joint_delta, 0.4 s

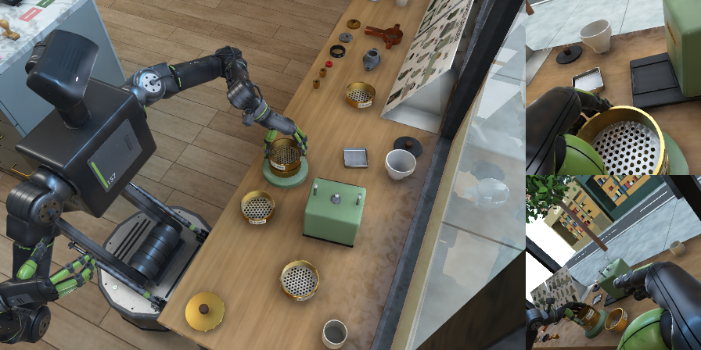R joints 7 40 66 131 -52 93 -109, 228 -285 290, -6 99 -14, 100 7 6, 96, tips 15 -12 123, 21 106 124, 4 106 125, -13 107 122, -28 104 102. L joints 43 66 -31 130 48 -88 82, 460 286 86, 20 -25 -95, -87 -48 -6, 95, tips 17 8 123, 22 -104 125, 4 -100 125, -15 -93 122, -28 -94 108. Torso joints 282. Base. Camera 798 -412 1085, -30 49 -82, 89 46 -5

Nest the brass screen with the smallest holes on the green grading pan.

Rt500500500i500500500r500500500 L486502497501488512504485t495483500i500515503m501515500r502512500l500498500 B500500500
